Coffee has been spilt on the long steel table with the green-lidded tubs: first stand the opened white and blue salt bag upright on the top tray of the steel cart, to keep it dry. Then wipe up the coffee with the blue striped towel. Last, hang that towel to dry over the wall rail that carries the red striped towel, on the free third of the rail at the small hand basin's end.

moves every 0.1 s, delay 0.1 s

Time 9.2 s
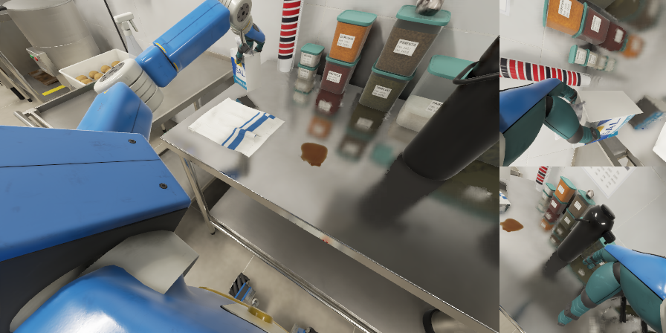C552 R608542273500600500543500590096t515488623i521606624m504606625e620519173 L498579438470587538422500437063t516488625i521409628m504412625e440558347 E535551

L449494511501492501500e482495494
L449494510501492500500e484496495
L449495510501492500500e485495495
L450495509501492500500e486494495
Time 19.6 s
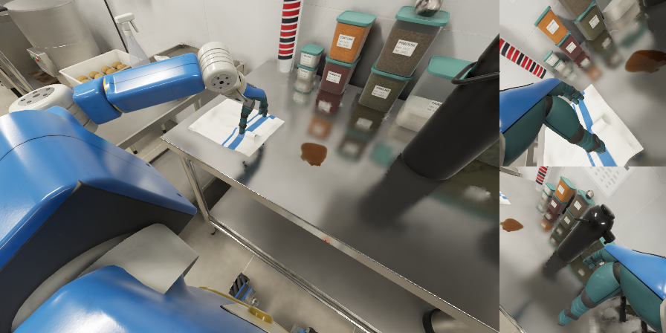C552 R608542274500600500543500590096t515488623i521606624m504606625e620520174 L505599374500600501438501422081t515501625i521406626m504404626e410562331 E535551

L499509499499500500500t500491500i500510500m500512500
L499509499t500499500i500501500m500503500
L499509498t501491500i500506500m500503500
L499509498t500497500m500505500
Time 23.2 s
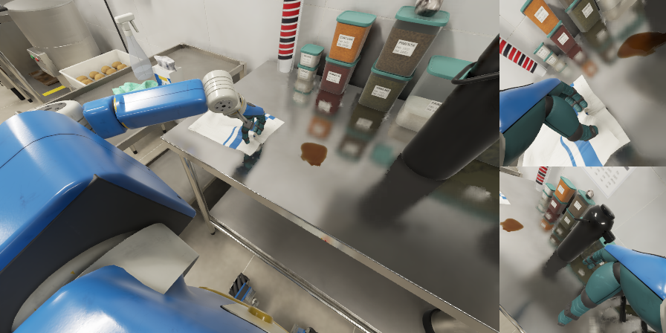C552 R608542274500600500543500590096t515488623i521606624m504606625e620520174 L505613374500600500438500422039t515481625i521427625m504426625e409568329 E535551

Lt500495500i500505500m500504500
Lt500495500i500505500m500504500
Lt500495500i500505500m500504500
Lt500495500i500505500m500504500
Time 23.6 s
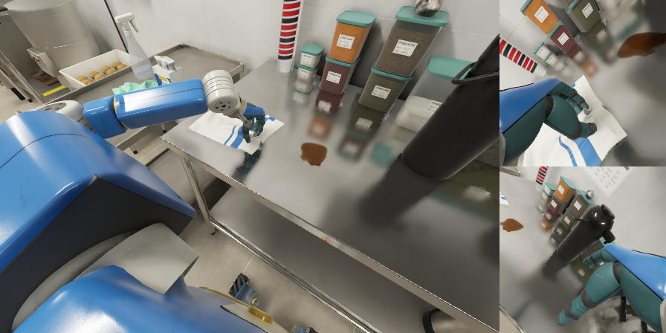C552 R608542274500600500543500590096t515488623i521606624m504606625e620520174 L505613374500600500438500422029t515476625i521433625m504431625e409568329 E535551

Lt500495500i500505500m500504500
Lt500495500i500505500m500504500
Lt500495500i500505500m500504500
Lt500494500i500505500m500504500
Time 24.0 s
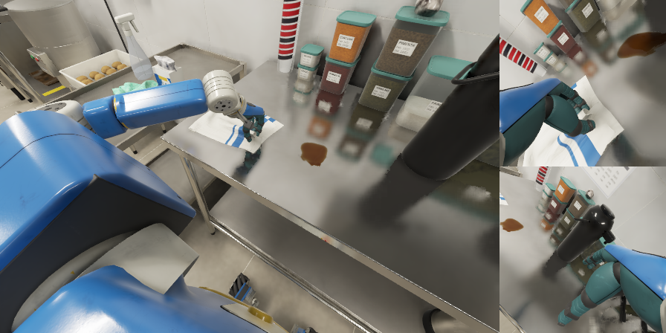C552 R608542274500600500543500590096t515488623i521606624m504606625e620520174 L505613374500600500438500422018t515470625i521439625m504436625e409568329 E535551

Lt500494500i500505500m500504500
Lt500494500i500506500m500504501
Lt500494499i500506499m500505500
Lt500494500i500506500m500505500
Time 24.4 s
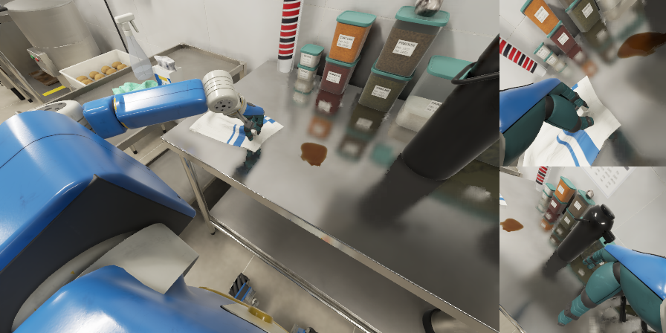C552 R608542274500600500543500590096t515488623i521606624m504606625e620520174 L505613374500600500438500422005t515463625i521445626m504441626e409568329 E535551

Lt500494500i500506500m500506500
Lt500493500i500507499m500505500
Lt500496499i500504499m500506500
Lm500507499
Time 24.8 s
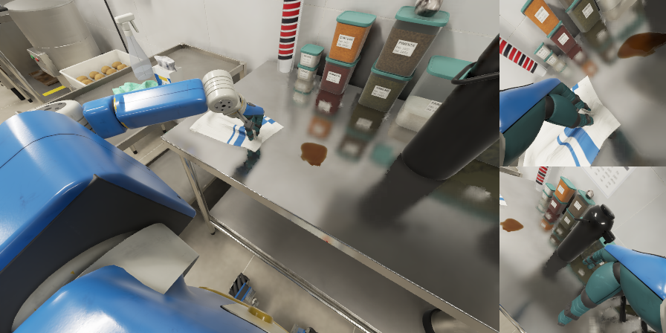C552 R608542274500600500543500590096t515488623i521606624m504606625e620520175 L505613374500600500438500422001t515462626i522447626m504446626e409568329 E535551

Lt500493498i499505499m500503499
Lt501481494i499512496m501504497
Lt503469487i498520491m501508494
Lt504460480i496526487m501512493
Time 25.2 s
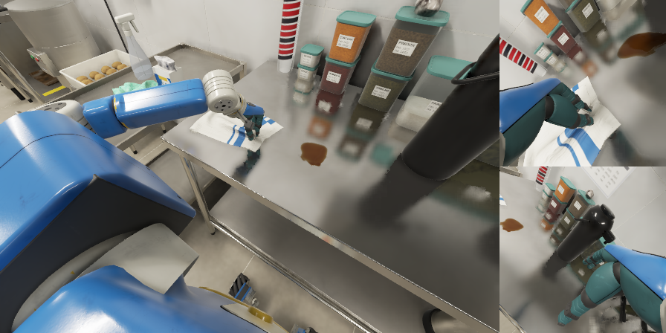C552 R608542274500600500543500590096t515488623i521606624m504606625e620520175 L505613374500600500438500422000t515462626i522448626m504448626e409568329 E535551

hold
hold
hold
L505487498
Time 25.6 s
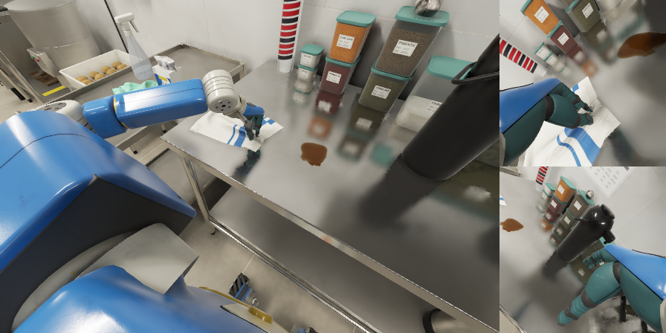C552 R608542274500600500543500590096t515488623i521606624m504606625e620520175 L505613374500600500438500422000t515461626i522448626m504449625e409568329 E535551

L512474496501499500500
L525466493
L535469490
L545481488
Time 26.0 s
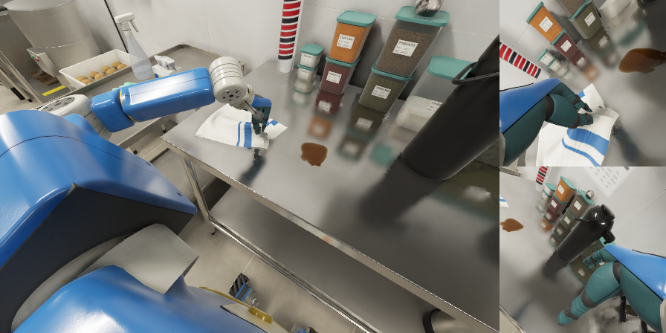C552 R608542274500600500543500590096t515488623i521606624m504606625e620520174 L511603372500600501438501421000t515461626i522448626m504449625e414568333 E535551

L549496487
L547513487
L540523488
L529524491
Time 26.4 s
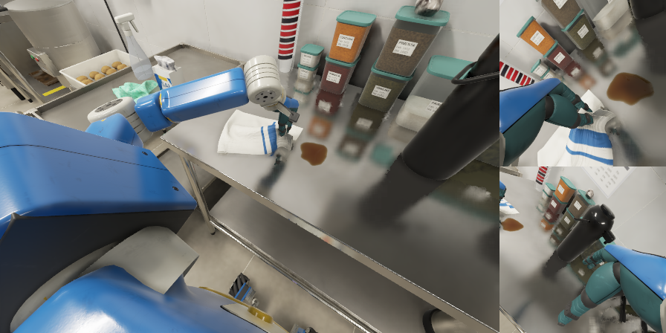C552 R608542274500600500543500590096t515488623i521606624m504606625e620520174 L530604368500600500439500421000t515461626i522448626m504449625e431574341 E535551

L519518494500500499500
L509510496
hold
hold
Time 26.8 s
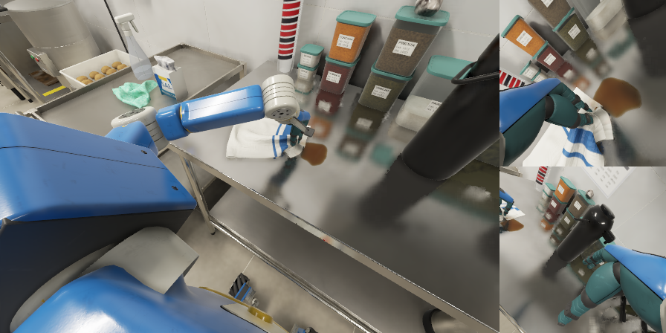C552 R608542274500600500543500590096t515488623i521606624m504606625e620520174 L537611365500600500439500421000t515461626i522448626m504449625e439580341 E535551

hold
hold
L503501501
L509505503500501500500
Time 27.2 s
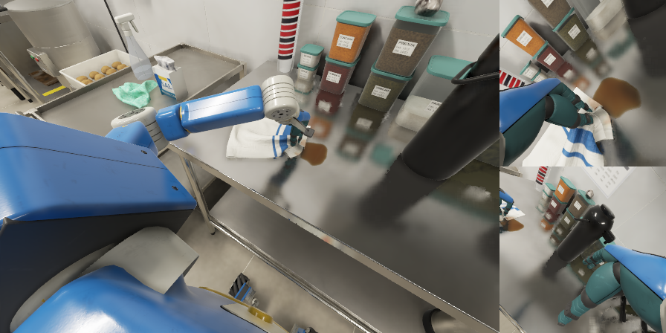C552 R608542274500600500543500590096t515488623i521606624m504606625e620520174 L537611365500600500439500421000t515461626i522448626m504449625e439580341 E535551

L516506507
L520505513
L517502509
L510502497
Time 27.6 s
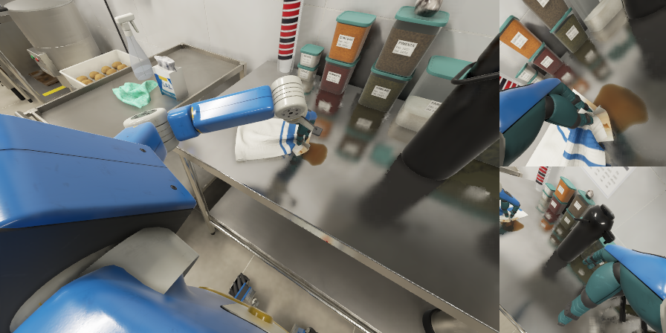C552 R608542274500600500543500590096t515488623i521606624m504606625e620520175 L544613369500600500438501422000t515461626i522448626m504449625e445581342 E535551

L501502484
L493502476
L488502472
L486502471
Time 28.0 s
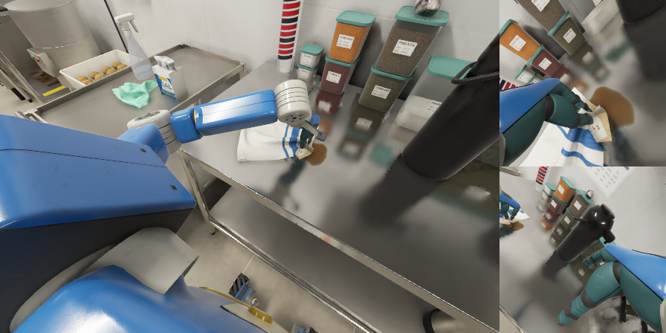C552 R608542274500600500543500590096t515488623i521606624m504606625e620520174 L544613363501600501438501422000t515461626i522448626m504449625e446582342 E535551

L491502476
L500502484
L510502496
L517502508
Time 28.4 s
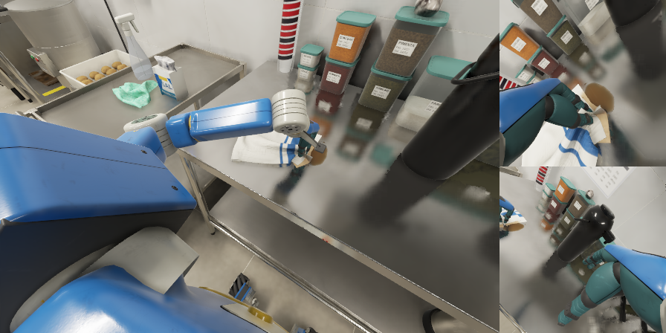C552 R608542274500600500543500590096t515488623i521606624m504606625e620520175 L542613356501600501438501422000t515461626i522448626m504449625e444584341 E535551

L520502517
L521502520
L519502516
L516502508
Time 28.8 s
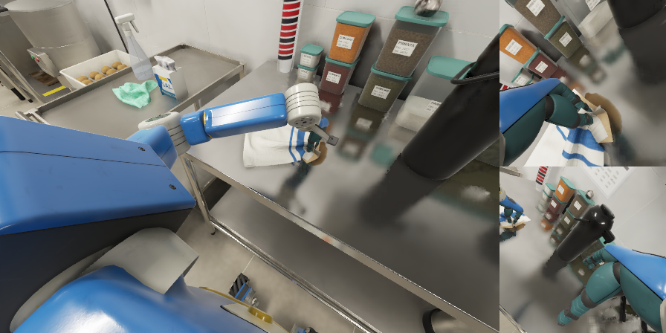C552 R608542274500600500543500590096t515488623i521606624m504606625e620520175 L550613362500600500438500422000t515461626i522448626m504449625e452584342 E535551

L509502496
L499502483
L491502474
L486502471
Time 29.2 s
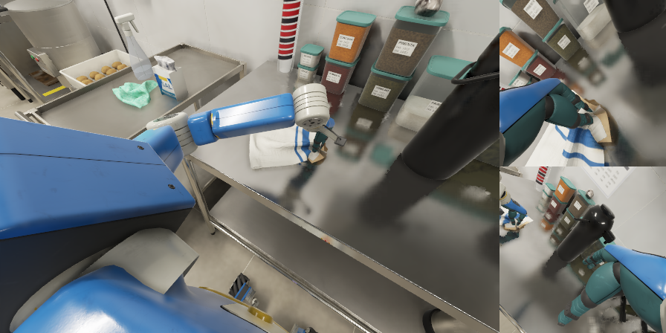C552 R608542274500600500543500590096t515488623i521606624m504606625e620520174 L553613359501600501438501422000t515461626i522448626m504449625e456584342 E535551

L488502472
L492502475
L501502486
L511502501
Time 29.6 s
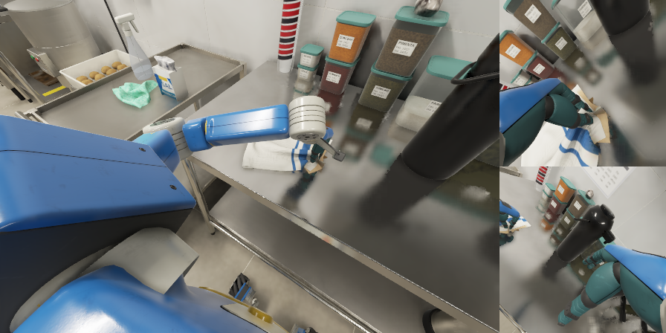C552 R608542274500600500543500590096t515488623i521606624m504606625e620520175 L550613350501600501438501422000t515461626i522448626m504449625e453587341 E535551

L519502513
L522502519
L522502520
L522502518
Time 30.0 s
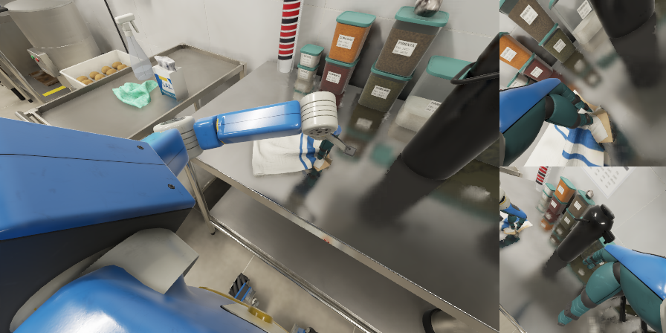C552 R608542274500600500543500590096t515488623i521606624m504606625e620520175 L557613355500600500438500422000t515461626i522448626m504449625e459586342 E535551

L515502508
L503502491
L497502478
L498502473
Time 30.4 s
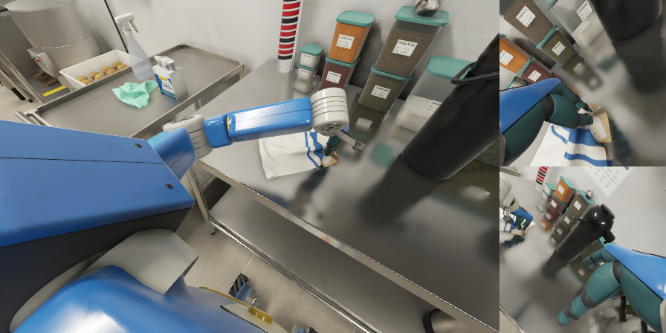C552 R608542274500600500543500590096t515488623i521606624m504606625e620520175 L562613355500600501438501422000t515461626i522448626m504449625e465585342 E535551

L506502475
L515502478
L521502481
L521502483
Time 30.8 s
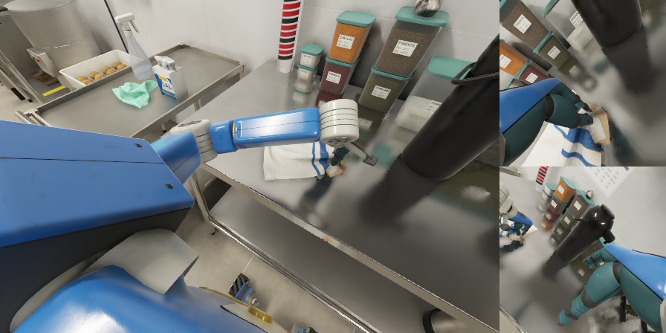C552 R608542274500600500543500590096t515488623i521606624m504606625e620520175 L566613347501600501438501422000t515461626i522448626m504449625e469588341 E535551

L516502487
L508502492
hold
hold
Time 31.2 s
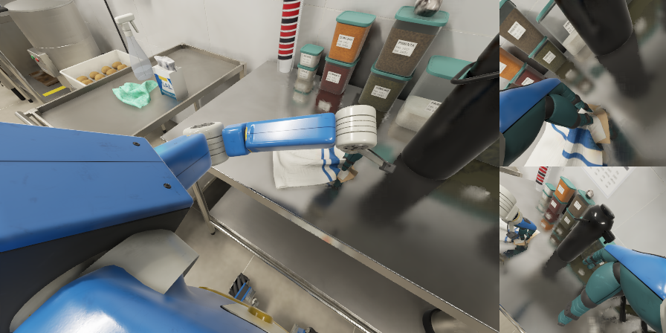C552 R608542274500600500543500590096t515488623i521606624m504606625e620520175 L571613343500600501438501422000t515461626i522448626m504449625e476588339 E535551

hold
hold
R499497500 L499500499
R499493500e501495501 L499496499e500495500
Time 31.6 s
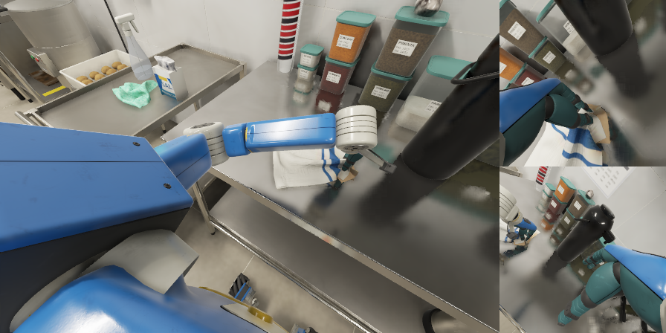C552 R608542274500600500543500590096t515488623i521606624m504606625e620520175 L571613343500600501438501422000t515461626i522448626m504449625e476588339 E535551

R499489500e500489501 L499491499e500489500
R499484499e500484500 L499485500e500484500
R498481499e500482500 L498481500e500482500
R498477499e501480502 L498476500e501479500
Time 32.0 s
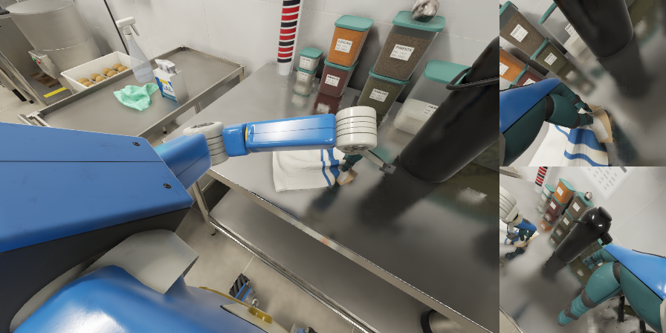C552 R608542274500600500543500590096t515488623i521606624m504606625e619520174 L571613342500600500438500422000t515461626i522448626m504449625e476589339 E535551

R498473500e501478503 L498473499e501477500
R499471500e502478503 L499471499e502475501
R498474500e501478502 L499474499e501477500
R498475499e501478501 L499475500e501477500
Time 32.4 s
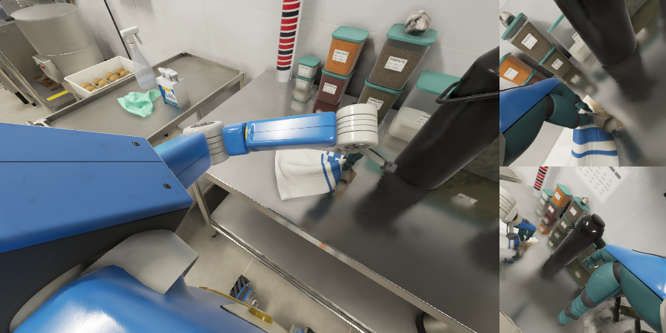C552 R608540274500600500543500590096t515488623i521606624m504606625e620520175 L571612342500600500438500422000t515461626i522448626m504449625e476588339 E535551

R498477499e501478501 L499477500e501478500
R498476499e501478501 L499476500e501478500
R498476500e501478501 L498476500e501477500
R498477500e501478501 L498477500e500478500
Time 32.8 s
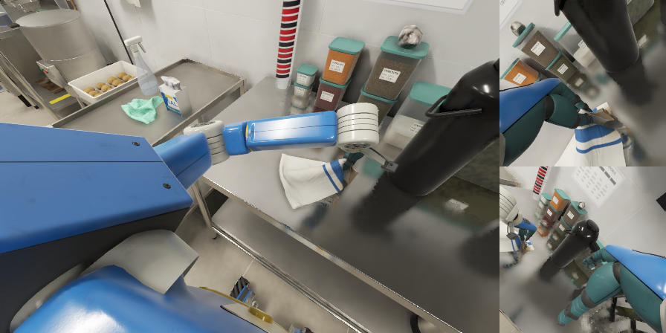C552 R608540273500600500543500590096t515488623i521606624m504606625e620521175 L571611342500600500438500422000t515461626i522448626m504449625e476588339 E535551

R499477500e501478501 L498477500e500478500
R499477500e500478501 L499477499e501478500
R498477499e501479501 L499477499e501478500
R498478499e501479501 L499478500e501478500
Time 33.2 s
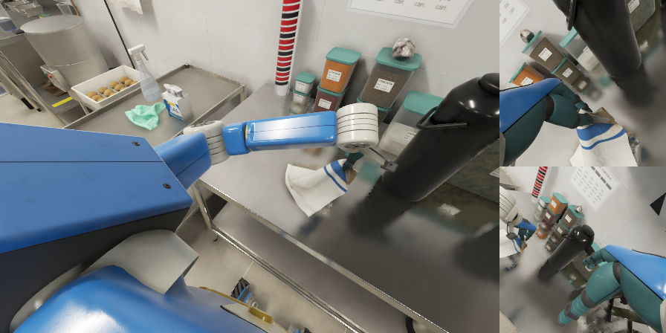C552 R608540274500600500543500590096t515488623i521606624m504606625e620520175 L571611342500600500438500422000t515461626i522448626m504449625e476588339 E535551

R498476500e501478501 L498476500e500478500
R498476500e500478501 L498476500e501478500
R498479500e501479501 L498479500e500480500
R498478499e501479501 L499478500e501479500
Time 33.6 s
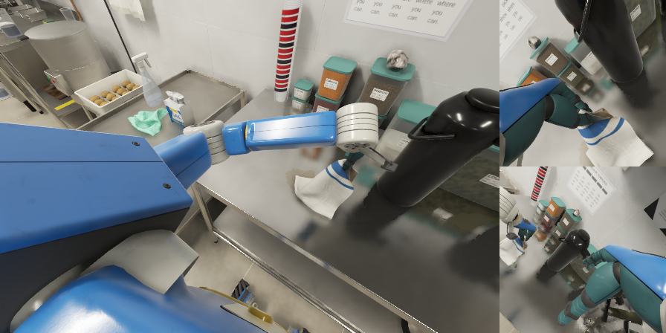C552 R608540274500600500543500590096t515488623i521606624m504606625e620520175 L571611342500600500438500422000t515461626i522448626m504449625e476588339 E535551

R498477499e501479501 L499477499e501478500
R498476499e501478501 L499476499e501478500
R498476500e501478501 L498476499e500478500
R498477500e501478501 L498477500e500478500
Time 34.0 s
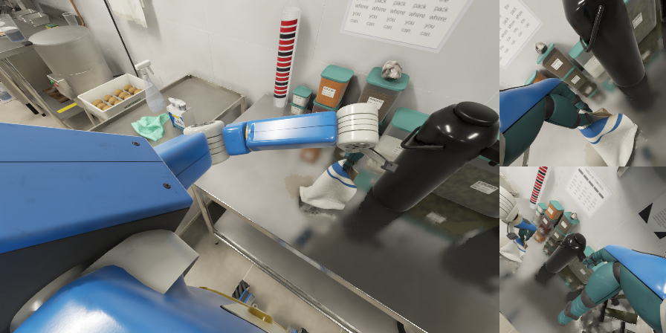C552 R608541273500600500543500590096t515488623i521606624m504606625e619520175 L571612342500600500438500422000t515461626i522448626m504449625e476588339 E535551

R498477500e501478501 L498477500e500478500
R498476500e501478501 L498477500e501477500
R498476499e501478501 L498477500e501478500
R498477499e501479501 L499477500e501478500
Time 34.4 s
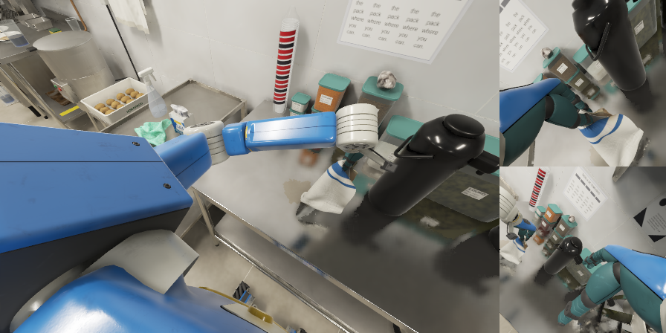C552 R608541274500600500543500590096t515488623i521606624m504606625e619520175 L571612342500600500438500422000t515461626i522448626m504449625e476588339 E535551

R498477499e501478501 L499476499e501478500
R498476500e501478501 L498476499e501477500
R498476500e501478502 L498475500e501477500
R498476500e501478502 L498476500e501478500
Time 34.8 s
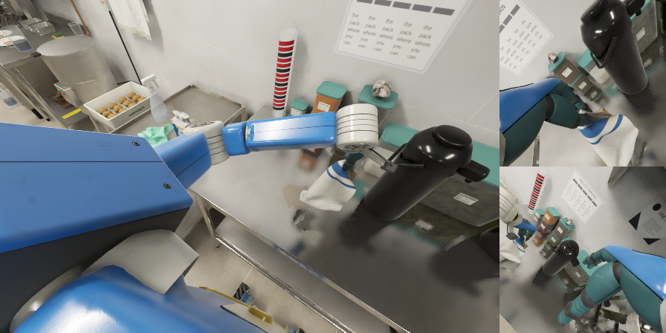C552 R608541274500600500543500590096t515488623i521606624m504606625e619520175 L571612342500600500438500422000t515461626i522448626m504449625e476588339 E535551

R498477499e501479501 L499477500e501478500
R498478499e500479500 L498478499e501478500
R498481499e500479500 L498480499e500480499
R498484500e500480499 L498484500e499482499
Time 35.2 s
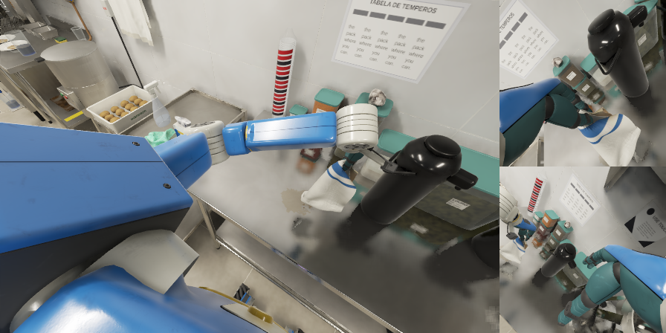C552 R608541273500600500543500590096t515488623i521606624m504606625e619520175 L571612342500600500438500422000t515461626i522448626m504449625e476588339 E535551

R498488500e500486500 L498489500e500487499
R498492500e501493501 L498493500e500492500
hold
hold
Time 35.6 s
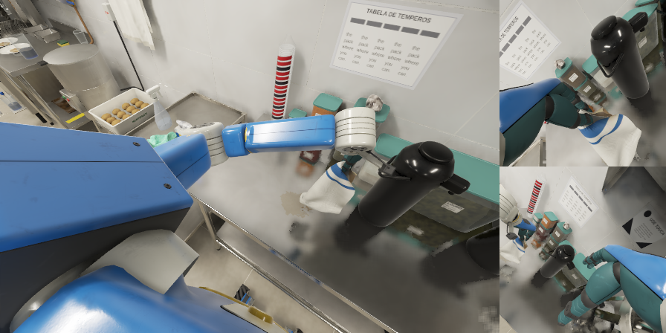C552 R608543274500600500543500590096t515488623i521606624m504606625e619520174 L571614342500600500438500422000t515461626i522448626m504449625e475588339 E535551

hold
hold
hold
hold
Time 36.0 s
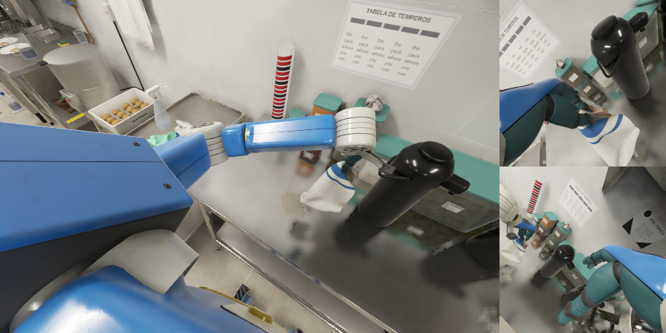C552 R608542274500600500543500590096t515488623i521606624m504606625e619519174 L571614342500600500438500422000t515461626i522448626m504449625e475588339 E535551

hold
hold
hold
hold
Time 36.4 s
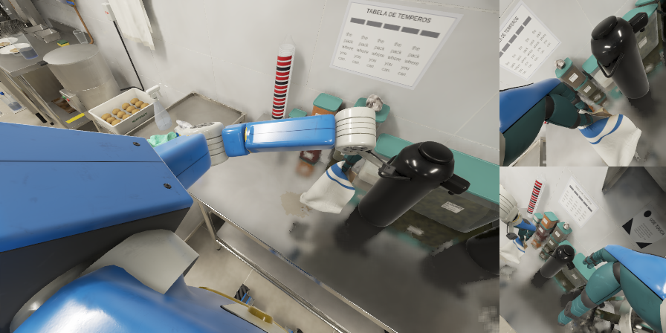C552 R608542274500600500543500590096t515488623i521606624m504606625e619519174 L571613342500600500438500422000t515461626i522448626m504449625e475588339 E535551

hold
hold
hold
hold
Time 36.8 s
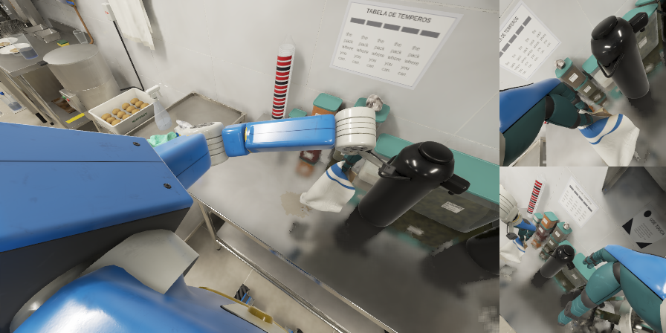C552 R608542274500600500543500590096t515488623i521606624m504606625e619519174 L571613342500600500438500422000t515461626i522448626m504449625e475588339 E535551

hold
hold
hold
hold
